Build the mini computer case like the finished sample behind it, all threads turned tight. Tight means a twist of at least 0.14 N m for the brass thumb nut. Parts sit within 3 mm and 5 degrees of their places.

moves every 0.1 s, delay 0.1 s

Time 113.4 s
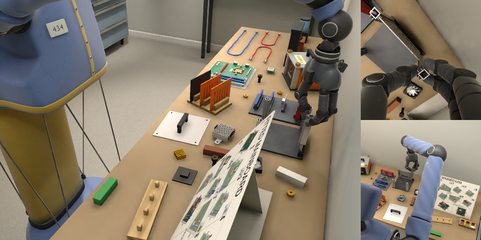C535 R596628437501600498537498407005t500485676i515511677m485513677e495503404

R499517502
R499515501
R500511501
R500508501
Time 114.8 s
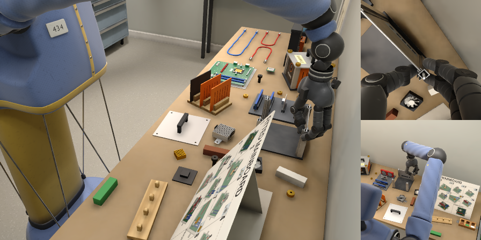C535 R596640438502600498537497407009t500483676i515513678m485515678e497510403

Rt500493500i500508500m500506500
Rt500495500
hold
hold
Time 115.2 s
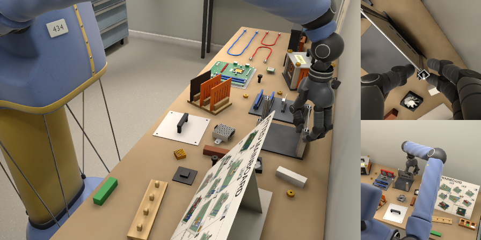C535 R596640438502600498537497407022t500477676i515520678m485521678e497510403

R499498501
R499494501
R499488502
R499480502
R498474502
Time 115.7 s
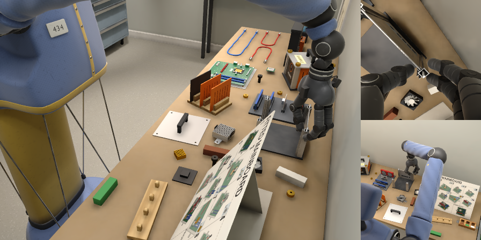C535 R596638438502600498537497407023t500477676i515522678m485522678e497509403

R495475506500499497500
R490482513501497493500m500501500
R483487520501496489500t500502500i500498500m500498500
R477490526501496486500t500501500i500499500m500499500
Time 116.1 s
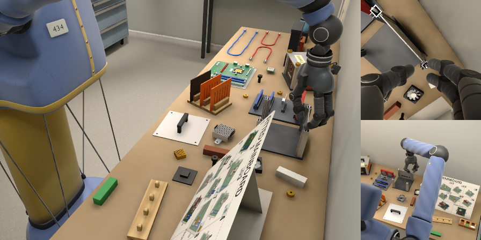C535 R594629440507600498539496408023t500477676i515522678m485522678e492502400

R472492535501494483500t500502500i500498500m500498500
R468494541501493481500t500499500i500501500m500501500
R466497544501493483500t500502500i500498500m500499500
R466497544501493487500t500499500i500501500m500501500
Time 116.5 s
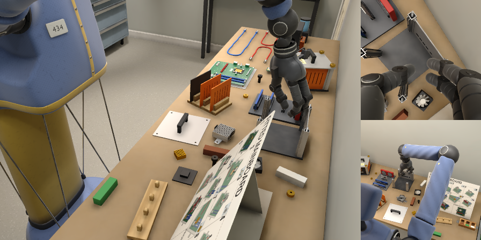C535 R584626454531595501544486411020t500478676i515520678m485520678e483495388

R467498543500493492500t500502500i500498500m500498500
R467500543500493495500t500499500i500501500m500501500
R467501544500493499500t500502500i500498500m500499500e505495513
R468500543501493502500t500499500i500501500m500501500e506495515
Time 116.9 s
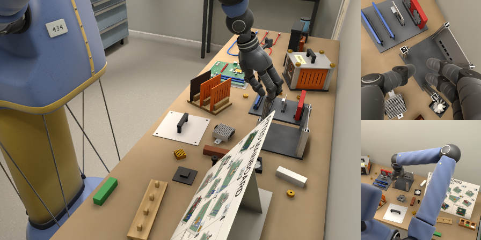C535 R570625472544590505551480416019t500479676i515520678m485520678e482492388

R468500543502492504500t500502500i500498500m500498500e506497515
R468502542502492506500t500500501i500499500e507502512
R469502542503492506500t500502500i500498500e508505510
R470503542504492505500t500499500i500501500m500501500e508507508
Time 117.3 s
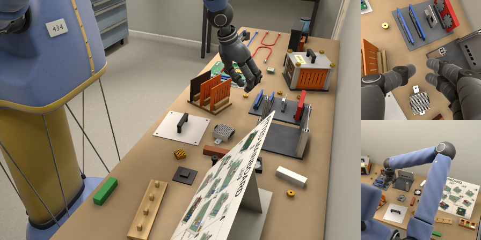C535 R556626489539591511560484422017t500480676i515519678m485519678e484490395

R473504536504493504500t500500501i500501500m500500501
R476505531503494503500t500499500
R483506523503495501500
R488507517502496500500
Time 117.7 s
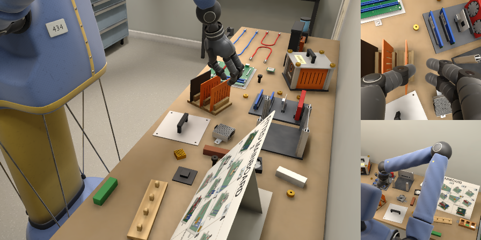C535 R544628504533593519568491428018t500479677i515519678m485519678e487492400

R493505509
R497502504t500501500
hold
hold
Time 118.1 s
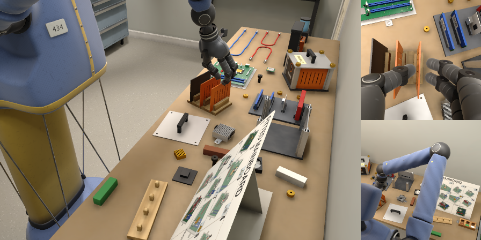C535 R541630509532592522571492430018t500479676i515519678m485519679e489494401

hold
R500508502501500501500
R500516503502501501500
R500520502
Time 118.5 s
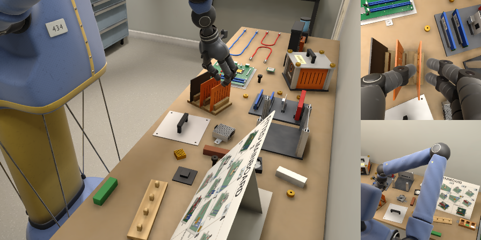C535 R541633509531592522571493430017t500480676i515519678m485519679e489495400

R500517502t500504500i500496500m500495499
R499510502m500494499
Rt500504500i500496500m500494500
Rt500504500i500495500m500495500
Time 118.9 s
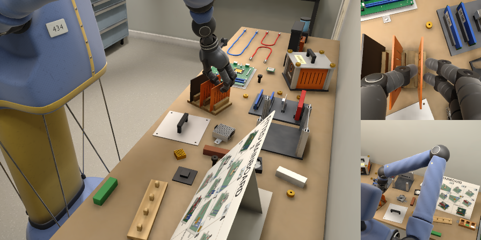C535 R541639510531592523570494429010t500483676i515516678m485515678e492501400

Rt500504500m500495500
Rt500504500i500495500m500495500
Rt500504500i500495500m500495500
Rt500499500i500495500m500500499
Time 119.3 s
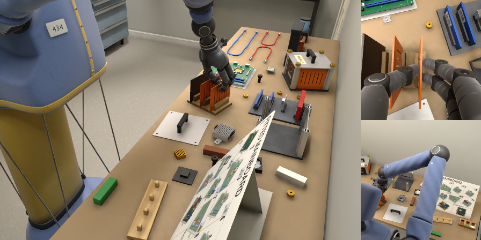C535 R541639510531592523570494429001t500487677i515511678m485510679e492501400

Rt500502499i500499500m500497499
R499500501t500507497i500497498m500494497
Rt500512495i500494497m500491497
Rt500512495i500493496m500490496
R500498501
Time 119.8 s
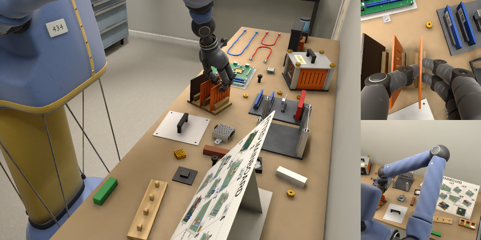C535 R541639509531592523570494429000t500488676i515509678m485509678e492501400

R499494501i500493497
R499489501e496492499
R499480502
R499472502
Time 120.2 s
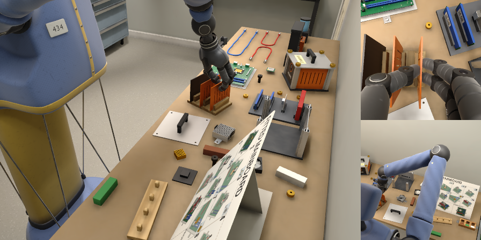C535 R541637509531592523570494429000t500489676i515509677m485509678e491499400

R499463501
R500460500
R504470495500503501500
R507483490500507502500
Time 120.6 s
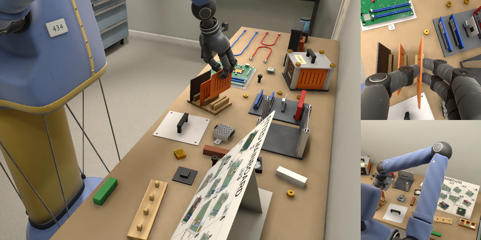C535 R541623509531592523570494429000t500489676i515510678m485509678e486490398

R512489481499511502500e493493495
R516488474499514502500e492492494
R520486467499518503500e491492492
R523484461499522503500
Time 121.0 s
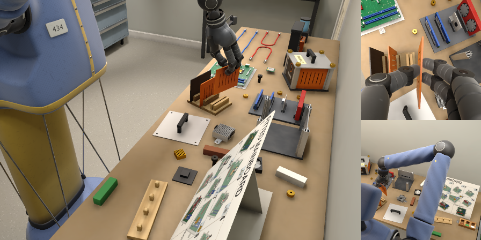C535 R546617501532593518559495420000t500489676i515510678m485509678e482486396

R524484458498524502500
R525484458498524502500
R525487459498523501500
R526489458498524500500
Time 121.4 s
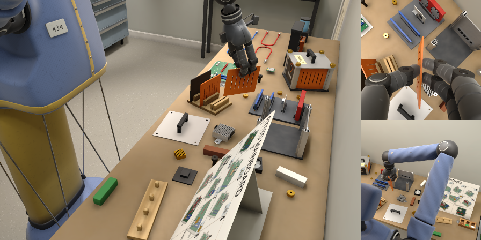C535 R556611483532595506530496405000t500489676i515510678m485509678e479484393

R525493459498524499500e500500500
R524495459498524498500e502502501
R524496459498523498500e503504501
R525498459498523497500e505506502
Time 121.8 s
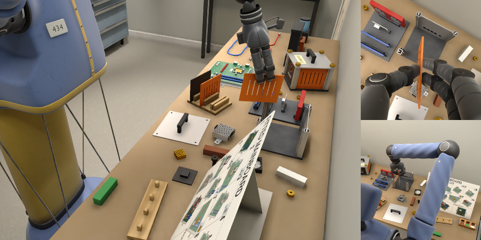C535 R567608465532594494495495400000t500489676i515510678m485509678e478483392

R522499465498520496500
R517499471498517497500
R512499479498512497500
R509500486499509498500
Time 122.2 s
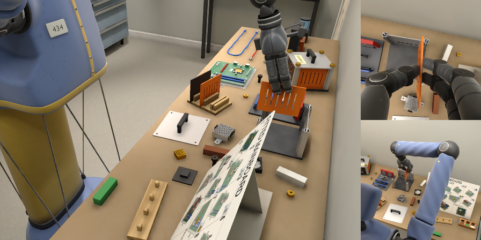C535 R577608448532593483466494406000t500489676i515510678m485509678e479485392

R505503494
R501506498499502499500
R499505501499500499500
R499502502
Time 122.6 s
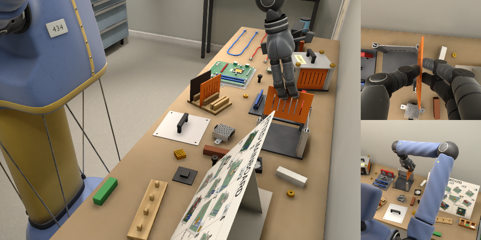C535 R580610444532592479458494409000t500489676i515510678m485509678e480487392

hold
hold
hold
R501501501500499503500
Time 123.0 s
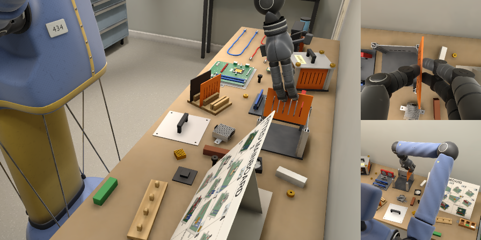C535 R580610444533592479458494409000t500489676i515510678m485509678e481488392

R503503500500497505500
R503505500501498505500
R501506500
R500506501
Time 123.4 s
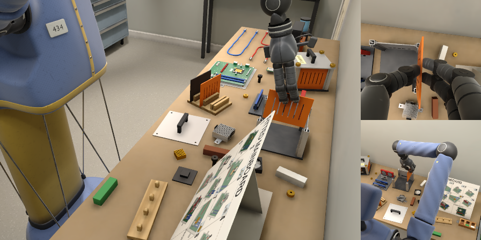C535 R581613444527594481461492408000t500489676i515510678m485509678e482489393

R500505501
R501503501
R502502500
R500504501499500498500
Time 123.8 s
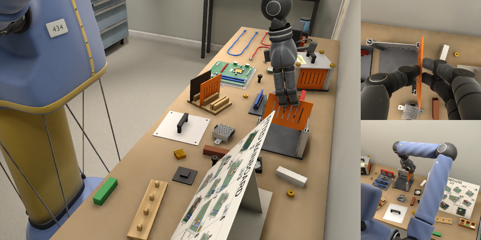C535 R581615443527594481461492408000t500489676i515510678m485509678e483491393

R497509503498500497500
R495518503498500497500
R496526503499500497500e508514500
R498533502
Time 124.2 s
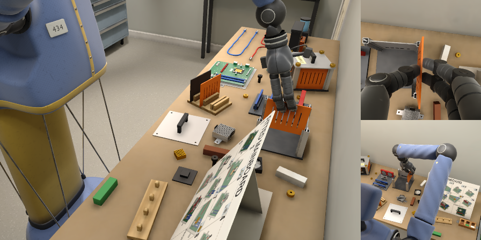C535 R580621443531593479461492408000t500489676i515510678m485509678e484493393

R499535502
R499532502
R499525501
R499517501
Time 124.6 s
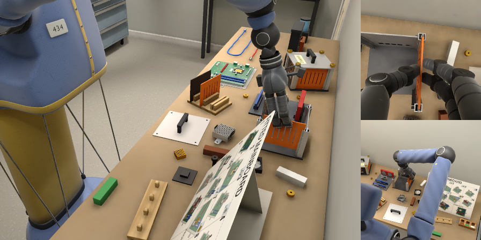C535 R580636444531593479460492408000t500489676i515510678m485509678e489501393

R500510501
R500504501
hold
hold
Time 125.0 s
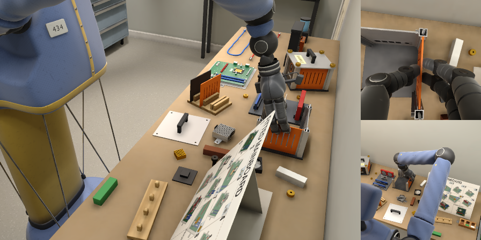C535 R580640444532592479460493408000t500489676i515510678m485509678e490505392

Rt500508496i500494497m500493497
Rt500503499i500498499m500498499
Rt500499500i500501500m500501500
Rt500498500i500502500m500502500
Rt500497500i500503500m500503500
Rt500496500i500504500m500504500
R499499502t500493500i500506500m500507500
Rt500495500m500506500
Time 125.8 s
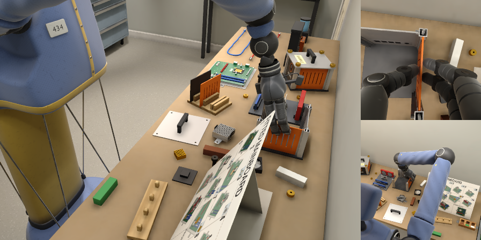C535 R580640444532592479460493408005t500485676i515513678m485512678e490505392

hold
hold
R499498501
R499494501
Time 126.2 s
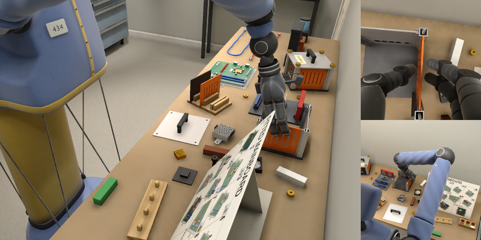C535 R580640444532592479460493408015t500480676i515518678m485518678e490505392

R499488501
R499480501i500501500
R499474502
R496475507502503499500
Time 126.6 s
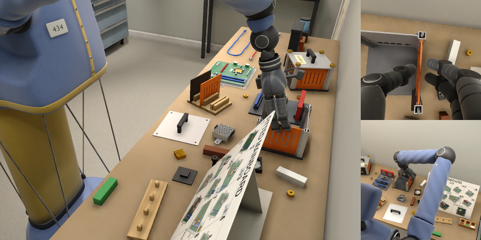C535 R580634444532592479460493408016t500480676i515518678m485518678e489502392

R491480513506506497500e492493491
R486485520511510496500e491498485
R481487526514515494500
R476491533518519494500
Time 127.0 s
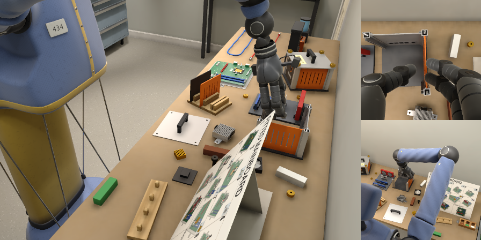C535 R576627450534593486450505413016t500480676i515519678m485518678e485498388

R472493539520522493500
R470495543521524494500
R469496546521525496500
R469497546520525498500e504515496
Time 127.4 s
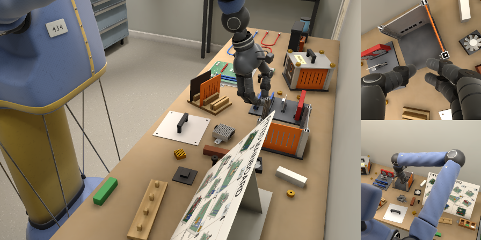C535 R564624467540591500427532440016t500480676i515519678m485518678e482503379

R469498545518525500500e507511503
R470499545517525501500e511511510
R470500545516526503500e513511513
R469500546516526506500e515512516
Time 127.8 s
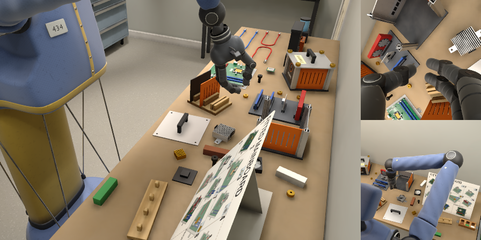C535 R551623485543590508412543481016t500480676i515519678m485518678e485507381

R469501545517525508500e514513515
R471501544517525510500
R471503543517525511500
R470504544518525513500
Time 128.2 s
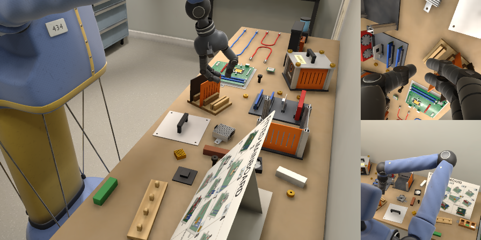C535 R538624504536592516408531524016t500480676i515519678m485518678e491511389

R472505542518524514500
R475506537516520514500e509530501
R480507530513516512500e506526497
R485508523510512509500
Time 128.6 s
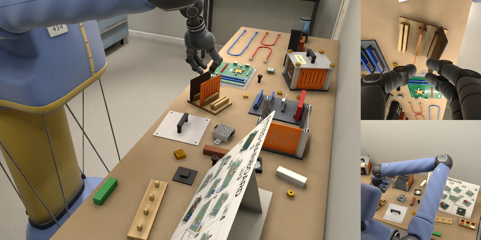C535 R527627520525593528418505557016t500480676i515519678m485518678e496522392

R489508517508509507500
R494506509
R498503503
R499501501
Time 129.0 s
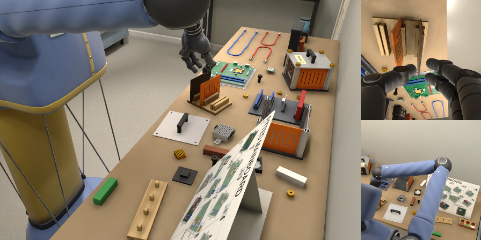C535 R523630526520592533425493566016t500480676i515519678m485518678e498530392

hold
hold
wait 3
R500500502
hold
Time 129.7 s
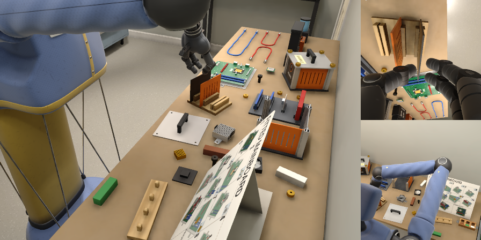C535 R523630526520592534425493566016t500480676i515519678m485518678e498530392

hold
hold
R500507501499501501500
R500515501498502501500
R500519502
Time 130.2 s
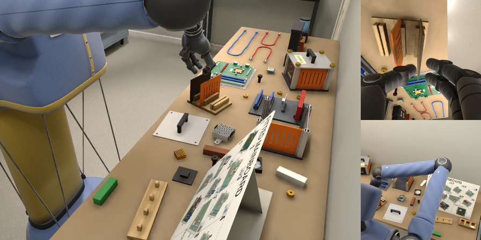C535 R523631526520592533425492566016t500480676i515519678m485518678e499531392

R500516502
R500510501
hold
hold
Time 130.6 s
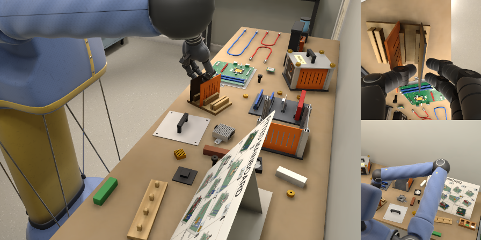C535 R523638526520593532426493567016t500480676i515519678m485518678e500535394

Rt500503500i500497500m500496500
Rt500504500i500496500m500495500
Rt500504500i500496500m500495500
Rt500504500i500496500m500495500
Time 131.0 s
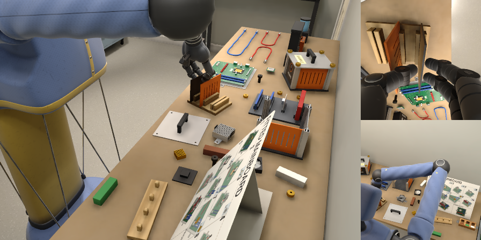C535 R523638526520593532426493567010t500483676i515516678m485515678e500535394

Rt500504500i500496500m500495500
Rt500504500i500496500m500494499
Rt500504500i500496500m500495499
Rt500499500i500496500m500499499
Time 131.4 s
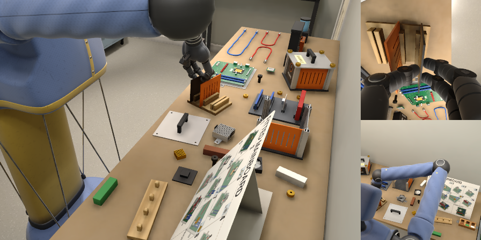C535 R523638526520593532426493567001t500487677i515512678m485510678e500535394

Ri500495500
Rt500505498i500498499m500496498
Rt500510496i500496498m500493498
Rt500514495i500494497m500491497
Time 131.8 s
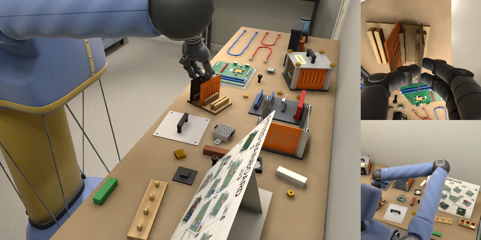C535 R523638526520593532426493567000t500487676i515509678m485509678e500535394

R499498501t500512495i500493497
R499494501m500491496
R499489502
R499481502i500493496
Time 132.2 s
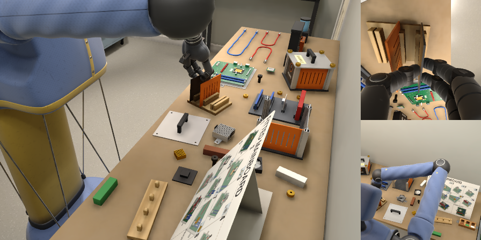C535 R523637526520593532426493567000t500489676i515510678m485509678e500535394

R500472501e495480498
R500463501e493474497
R500458500e492474497
R504461496500499501500e490478491
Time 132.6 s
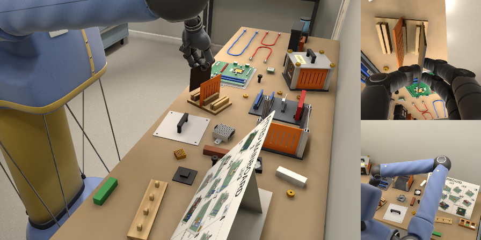C535 R523625526520593532426493567000t500489676i515510677m485509678e498527393

R509467490500498501500e488482485
R514473482500496500500
R519475476500495500500
R525480468500494500500
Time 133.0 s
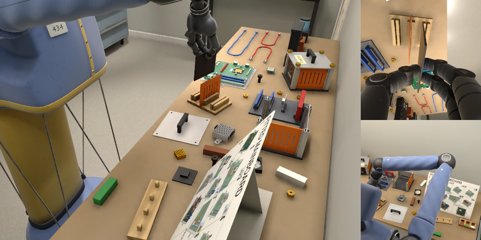C535 R528612520519593533423493564000t500489676i515510677m485509678e493518388

R529485464499494500500
R531490461499493500500e483499473
R532493461500493499500e484500476
R532495460500493499500
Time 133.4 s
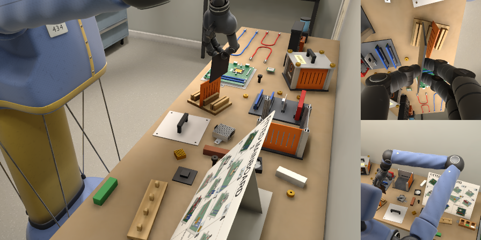C535 R540606504515593534418493556000t500489676i515510677m485509678e486517377

R531495461500493499500
R531497461500493499500
R531498461500494499500
R531499461500494499500e492500490
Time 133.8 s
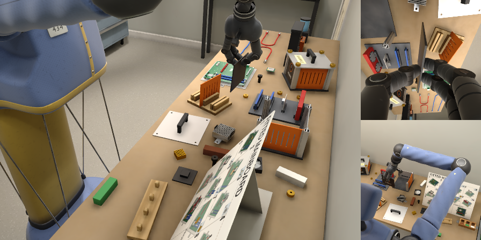C535 R554605487512593536412493547000t500489676i515510677m485509678e481518368

R531499462499493499500e494497494
R527500466499494499500e496498496
R522502473500495499500
R516504481500497499500
